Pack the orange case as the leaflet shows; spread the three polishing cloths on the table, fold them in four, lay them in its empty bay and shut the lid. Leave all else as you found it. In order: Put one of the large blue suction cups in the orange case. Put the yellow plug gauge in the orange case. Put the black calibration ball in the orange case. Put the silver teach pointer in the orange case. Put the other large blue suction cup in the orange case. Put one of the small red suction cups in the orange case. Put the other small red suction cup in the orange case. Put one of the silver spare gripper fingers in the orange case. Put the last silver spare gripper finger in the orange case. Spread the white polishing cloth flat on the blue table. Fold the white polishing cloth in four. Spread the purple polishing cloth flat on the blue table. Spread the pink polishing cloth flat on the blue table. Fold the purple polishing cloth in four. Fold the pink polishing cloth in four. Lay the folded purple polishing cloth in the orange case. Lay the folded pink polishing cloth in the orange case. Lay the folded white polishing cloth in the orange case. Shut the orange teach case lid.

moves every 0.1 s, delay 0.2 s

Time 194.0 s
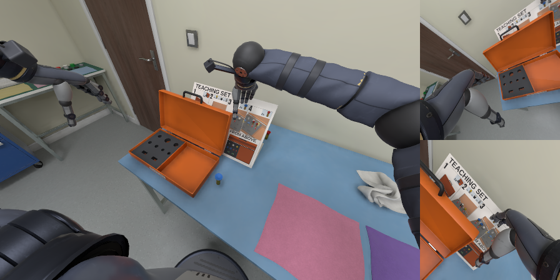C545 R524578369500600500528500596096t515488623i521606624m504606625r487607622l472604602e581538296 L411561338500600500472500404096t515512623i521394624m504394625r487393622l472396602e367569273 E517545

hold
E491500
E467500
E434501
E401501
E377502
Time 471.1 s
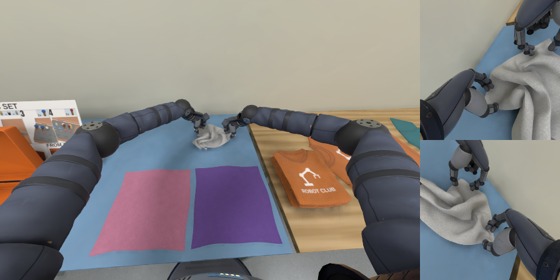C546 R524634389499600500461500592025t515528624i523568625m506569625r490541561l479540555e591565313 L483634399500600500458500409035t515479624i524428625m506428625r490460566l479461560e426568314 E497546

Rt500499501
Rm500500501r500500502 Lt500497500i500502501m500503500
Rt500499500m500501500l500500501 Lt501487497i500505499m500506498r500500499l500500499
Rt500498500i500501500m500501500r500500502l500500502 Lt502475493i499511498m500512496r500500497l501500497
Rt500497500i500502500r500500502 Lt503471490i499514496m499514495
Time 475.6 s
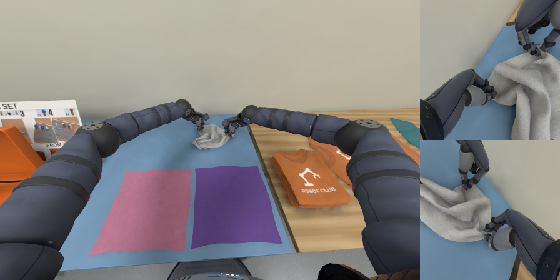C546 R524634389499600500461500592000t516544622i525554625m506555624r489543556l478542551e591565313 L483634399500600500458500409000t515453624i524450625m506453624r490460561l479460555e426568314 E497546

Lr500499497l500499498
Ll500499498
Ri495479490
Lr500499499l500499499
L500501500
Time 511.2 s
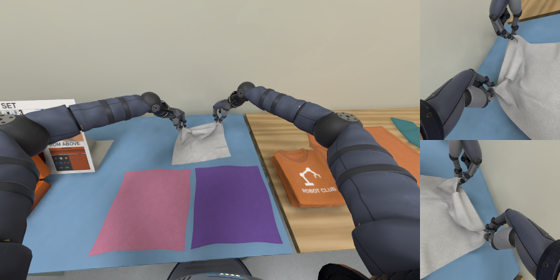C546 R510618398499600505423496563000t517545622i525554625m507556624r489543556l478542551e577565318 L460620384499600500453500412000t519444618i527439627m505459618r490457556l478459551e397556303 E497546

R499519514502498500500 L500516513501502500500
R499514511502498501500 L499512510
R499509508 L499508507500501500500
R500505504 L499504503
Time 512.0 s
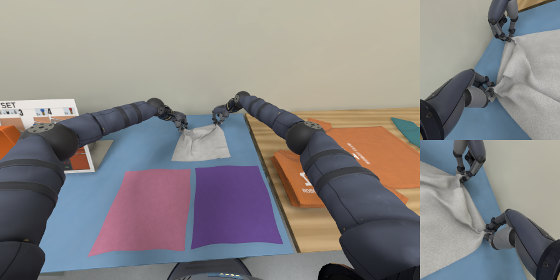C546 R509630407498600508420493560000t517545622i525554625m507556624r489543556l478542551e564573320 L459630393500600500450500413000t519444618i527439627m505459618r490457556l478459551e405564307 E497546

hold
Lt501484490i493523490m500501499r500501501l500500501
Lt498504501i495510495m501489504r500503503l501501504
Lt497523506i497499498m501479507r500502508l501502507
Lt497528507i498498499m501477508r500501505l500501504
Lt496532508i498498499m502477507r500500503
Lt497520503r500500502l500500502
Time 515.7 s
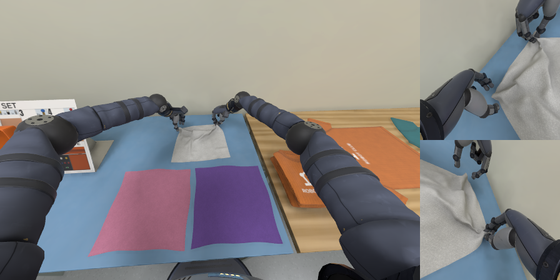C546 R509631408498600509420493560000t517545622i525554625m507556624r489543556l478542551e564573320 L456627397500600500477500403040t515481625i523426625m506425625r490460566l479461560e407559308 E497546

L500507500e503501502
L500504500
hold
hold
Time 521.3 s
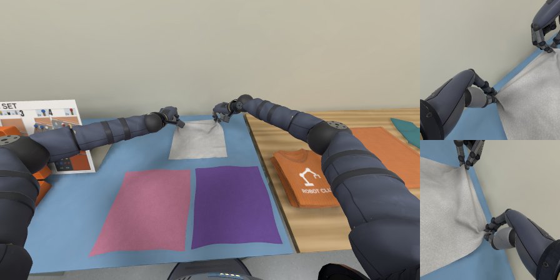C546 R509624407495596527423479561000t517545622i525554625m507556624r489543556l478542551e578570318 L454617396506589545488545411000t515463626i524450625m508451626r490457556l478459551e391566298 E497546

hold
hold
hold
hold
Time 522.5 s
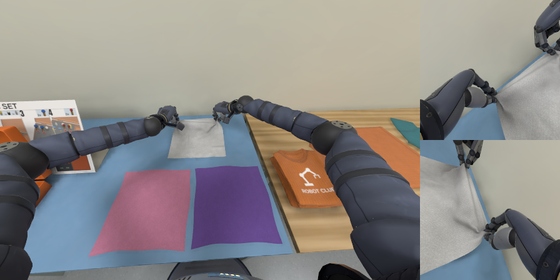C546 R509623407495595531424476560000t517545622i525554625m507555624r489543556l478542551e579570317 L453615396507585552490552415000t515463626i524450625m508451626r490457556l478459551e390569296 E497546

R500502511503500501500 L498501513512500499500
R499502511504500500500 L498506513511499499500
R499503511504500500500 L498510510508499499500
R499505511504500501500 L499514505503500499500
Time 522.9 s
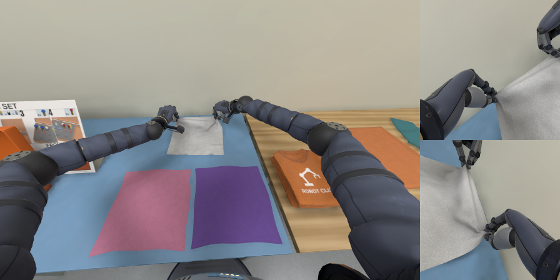C546 R509623411494594535424473559000t517545622i525554625m507555624r489543556l478542551e577572318 L453615401508577563490564423000t515463626i524450625m508451626r490457556l478459551e391577296 E497546

R499508508503500501500 L499515500498500500500e502503501
R500510502 L499514494495500501500e498496501
R501510495501500500500e505500499 L499511489494500501500e495494499
R502508491e510496498 L499509486494500501500
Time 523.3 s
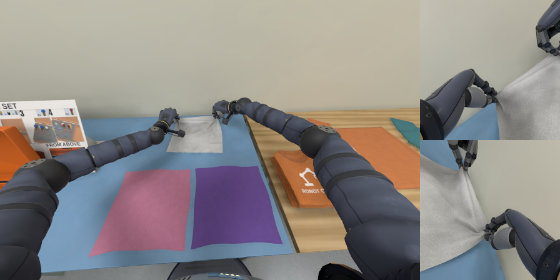C546 R509625416493592539425469558000t517545622i525554625m507555624r489543556l478542551e573575318 L452621404508574567491567427000t515463626i524450625m508451626r490457556l478459551e394583295 E497546

R502506489500500500500e510496499 L498507485493500501500
R502505489498500500500e509499498 L498507485492500501500
R502504489497500499500 L498507485492500501500
R503503491495500499500 L498507487492500501500
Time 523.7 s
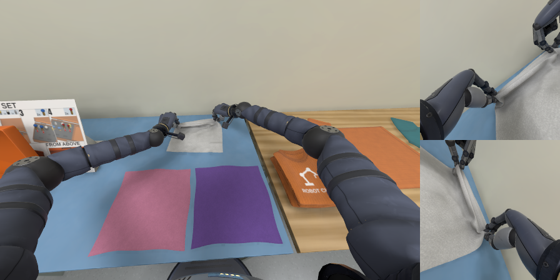C546 R509628413493591540424469558000t517545622i525554625m507555624r489543556l478542551e576574317 L452625399507580560490560421000t515463626i524450625m508451626r490457556l478459551e391580295 E497546

R503502492495500499500 L498505489493500501500
R502501494495500499500 L499504491494500501500
R502501496495500499500 L498503494495500501500
R502500498 L498501497
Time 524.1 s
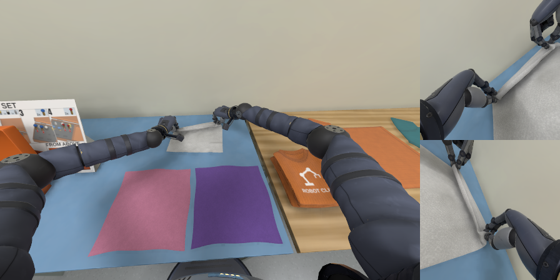C546 R509630409493594535424473559000t517545623i525554625m507556624r489543556l478542551e578573317 L452628393507586551490551415000t515463626i524450625m508451626r490457556l478459551e389576294 E497546

hold
hold
hold
hold
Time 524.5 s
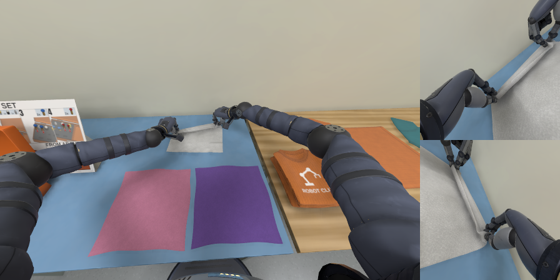C546 R509630407494595531424476560000t517545623i525554625m507556624r489543556l478542551e578573317 L452629391507588547489548413000t515463626i524450625m508451626r490457556l478459551e389575294 E497546

hold
hold
hold
hold
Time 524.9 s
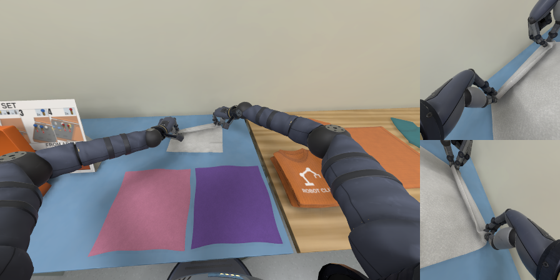C546 R509630407494595531424476560000t517545623i525554625m507556624r489543556l478542551e578573317 L452629391507588547489548413000t515463626i524450625m508451626r490457556l478459551e389575294 E497546

hold
hold
hold
hold
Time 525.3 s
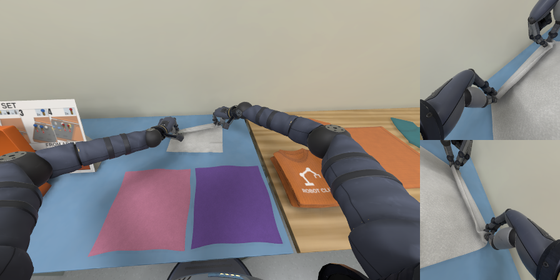C546 R509630407494595531424476560000t517545623i525554625m507556624r489543556l478542551e578573317 L452629391506588547489548413000t515463626i524450625m508451626r490457556l478459551e389575294 E497546

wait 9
R501498502 L500498502
R500497503500501499500t503529484i495484493m498485492r500500501l501499501 L502496504t501481494i499504498m498507496r500500502l500500501
R499495503t500504497i498500498m499500498r501497503l501498505 L502493505t500494497i500494501m499496498r500501504l501503503
R499495502t499493501i500503500m499502500r501498506 L501492505t500495498i500495501m499497499r500502508l501503506
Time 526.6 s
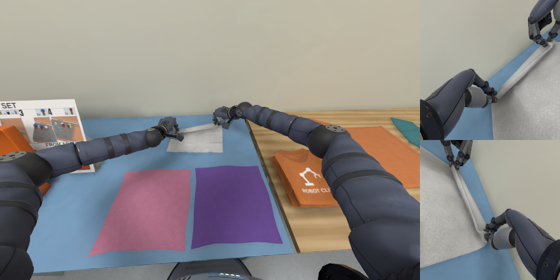C546 R509630407494595531424476560000t517545623i525554625m507556624r489543556l478542551e578573317 L452628391506588547489548413000t515463626i524450625m508451626r490457556l478459551e389575294 E497546

R500495501t499481502i501513500m500512501 L500493503t499505498i500488500m498489499r500501505l501502507
R500495500t499469502i500523500m500522501r500500503l500500502 L501495501t500516498i500480499m498480499
R500492499t500477501i500519500m500519501r500500502l500500502 L500492498t500525497i499474497m498474498r500500502
R501488498t500489500i500509500m500509500r500500502 L498487496499500500500t500517500i500483499m500484500r500501503
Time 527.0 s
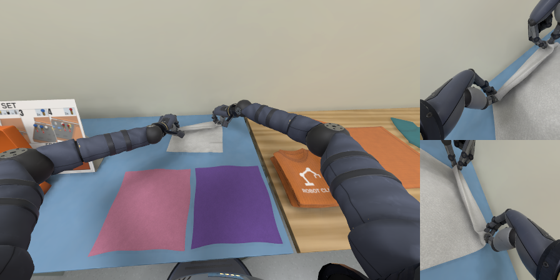C546 R509628408495595531424476561007t515538623i524559625m506559625r490540561l479540556e577572317 L453626393506588547489547413002t515462625i524446627m507445625r490459563l479462557e390573296 E497546

R502481496499501500500t500499500r500500502l500500502 L496481493497500501500t500508501i500493500r500500502e494481499
R503475494497503500500r500500502 L496478491494501501500t500500501m501501501r500500502e493473499
R504478491494506500500i500499500r500500502 L496480490490501502500r500500501
R505485489492509500500 L496486489486501503500
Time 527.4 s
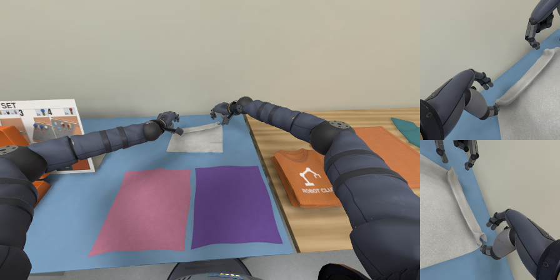C546 R510623407495595530425477561046t515516624i524577625m506577625r490540564l478540558e579569317 L452621391506589545489546412046t515484624i523423625m506423625r490460565l479461559e388569295 E497546

R505490488490511500500l501499501 L497490489484502503500
R506491488490511500500 L497491489484502502500
R505490488490511500500 L497491490486502502500
R505491488490510500500 L498492492488502502500
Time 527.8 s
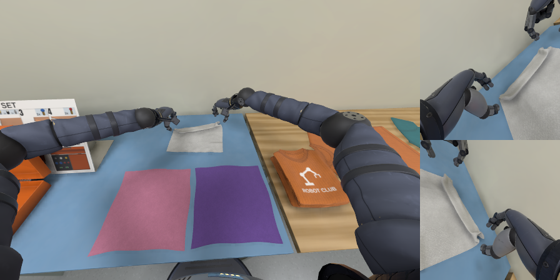C546 R512616403498598520433484572044t515517624i524576625m506577625r490540566l478540559e582562317 L450614386503596529486529405044t515483624i523423625m506424625r490460566l479461559e387557295 E497546

R505492490491509499500e500487501 L498495494491501502500
R504494491492508499500 L499497496493501501500
R502495493494506500500 L499498498
R501497495496504500500 L500499499499500500500
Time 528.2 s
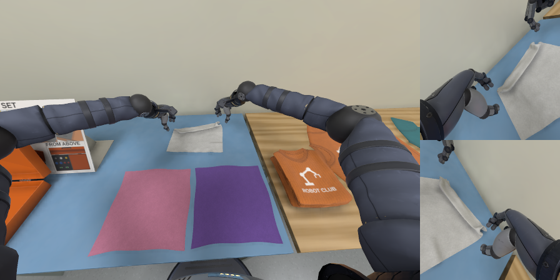C546 R514613398500600506444495583044t515517624i524576625m506577625r491540566l479539560e583557317 L449612382501599512483512402044t515483624i523423625m506424625r490460566l479461559e388550296 E497546

R501497498498502500500
hold
hold
hold
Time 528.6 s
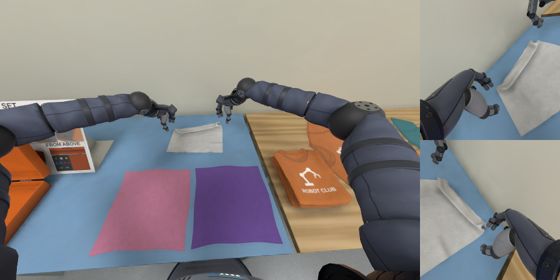C546 R515611395501600500450500587044t515517624i524576625m506577625r491540566l479539560e583556317 L449611382501600508483508402044t515483624i523423625m506424625r490460566l479461559e389549296 E497546

hold
R499502496500501500500 L500503498
R498505491500502500500t500502500 L501505495499502500500
R496509485500503500500t500501500m500499500 L501509493499503500500t500495500i500502500m500502500r500500499
R495512480500504500500t500501500 L501511491499504500500t500499500m500501500r499500500
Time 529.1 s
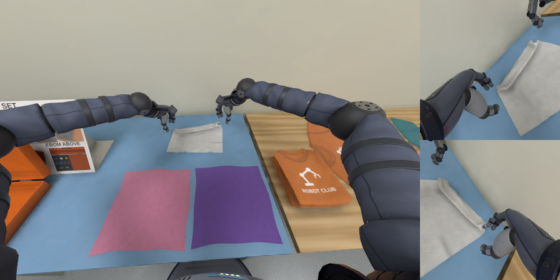C546 R515612394501600500451500587044t515517624i524576625m506577625r491540566l479539560e583556317 L449612381501600508483508402044t515483624i523423625m506424625r490460566l479461559e389550296 E497546

R494515474501506500500t500505499i500497500m500497499r500500499l500500499 L501515488498505500500t500496500m500502500r500500499
R492517471501507500500t500501500i500498500m500498500r499500500l500501500e510501497 L502516486498505501500t500501500i500499500m499500500r500500501e497501497
R491518469500507501500t500504500i500498500m500498500e507502498 L502518486498505501500i500501500m500501500e498502498
R491517469500506501500t500499500m500501500r500500501l500500501 L502517487498506500500t499500500i501500500
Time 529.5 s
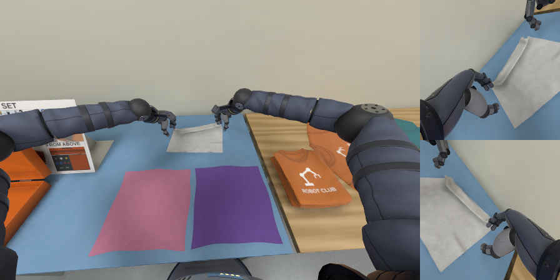C546 R512617385500600501458499591040t515520624i524575625m506575625r491540565l479539559e587556315 L449618377501600506476506403039t515480624i523425625m506426625r490460566l479461559e387552295 E497546

R493516472500506500500m500500501 L502516488497505500500t499500500i500501500
R494514477500505500500m500500501l500499500 L502513489498504500500t500499500i500499500
R495511483500504500500m500499500 L501510491499503500500i500501500
R497509488500503500500 L501509494499502500500
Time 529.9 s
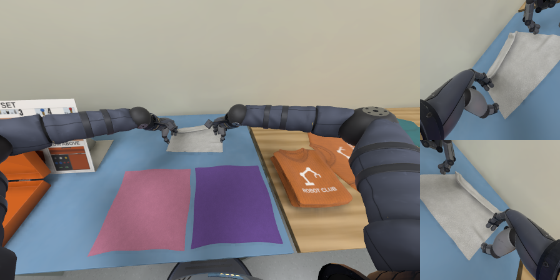C546 R509624373500600501466499594039t515520624i524574625m506574626r490540566l479539560e589558314 L450624371501600502469502405039t515480624i524425625m506426625r490460567l479461559e386553294 E497546

R498512493 L501512497
R500517497 L500516499
R500515500 L500514500500501500500
R500508501 L500509500
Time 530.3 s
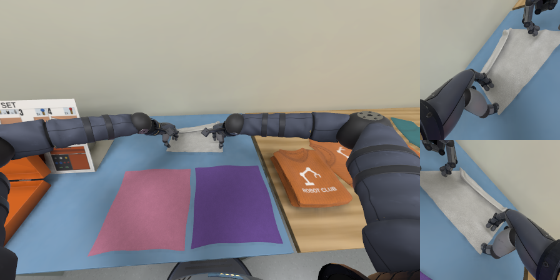C546 R508629368500600502469498595039t515520624i524574625m506573625r490540566l479539560e589561315 L451629369501600501467501406038t515480624i524426625m506426625r490460567l479461559e385555294 E497546

R500504500 L500505500500500500500
R500503499 L500503500
hold
hold
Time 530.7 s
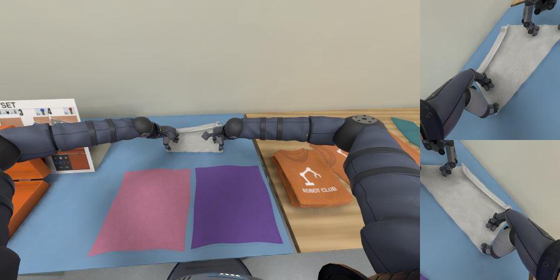C546 R508632368500600502469498595039t515520624i524574625m506573625r490540566l479539560e588563314 L451632369501600501466501406038t515480624i524426625m506426625r490460567l479461559e386557294 E497546

Lt501501500
Rt500499501
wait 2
R500502500 L500502500501500500500
R500503500t500501500 Lt501498500i500502500m500502500
Rt501506499i500498500m500497500r500500499l500501499e500498500 Lt501495500r500500499
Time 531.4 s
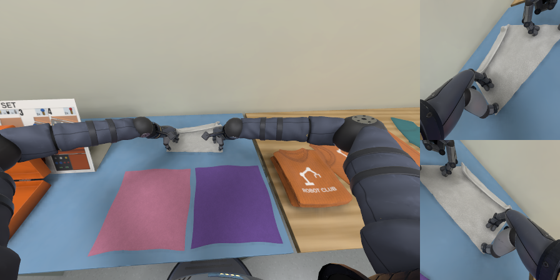C546 R508632368500600501469499595038t515520625i524574625m506573625r490540566l479539560e588563315 L451632369500600501466501406039t515480624i524426625m506426625r490460567l479461559e386557294 E497546

Rt501512498i499495500m500495499r500500497l501500497 Lt501489498i499504499m500504499r500500497l500499498
Rt502515497i499493499m500493498 L500503500t501485497i499506499m500506498l501500497
Rt501511498r500500497l501501497 Li499506499m500506498r500500497l501500497
Rt500504500m500497500r500500497l501500497 Lt501496500m500504500r500500497l501499497
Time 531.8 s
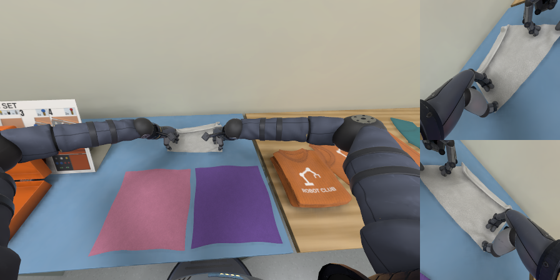C546 R508633368500600501469499595027t515528623i523570625m506570625r490540564l479539558e588563315 L451633369500600502466502406029t515473623i523430625m506430625r490460565l479461558e386558294 E497546

Rt499498501 Lt500502501i500501500m500501501r500500497l501500498
Rt499496501m500500501r500500497l500500498 Lt500504502r500500497l500500498
Ri501500501r500500499 Li501499501r500500499l500500499
Rt499494502i501501501m500502501r500500502l500500501 Lt500506502i501499501m500498501r500500502l500500501
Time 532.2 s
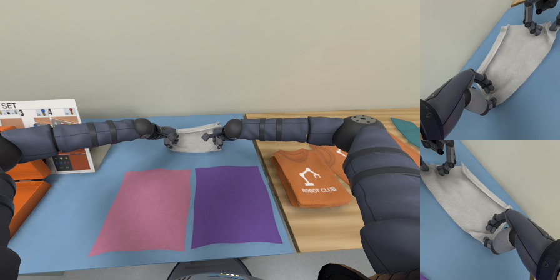C546 R508633368500600502469498595017t516535622i523567624m506566624r491540561l480539555e588563315 L451633369501600502466502406017t516466622i523434624m506434624r490460561l479461555e386558294 E497546

Rt499494502m500501501r500499503l500500504 Lt499508502m500499501r500499505l500500506
Rt500494502r499501504l500499503 Lt499508502
R500502500500500500500t500499500i500499500m500499500r499501504l500500504 L499502500500500500500t500501500r500500503
Rt500505499i500497499m500497499r500501501l500500501 Lt500494499i500502500m500503499r499500500l500500499
Rt501508498i499495499m500496499r500500497l500501498 Lt501489497i499505499m500505498r500500497l500500497
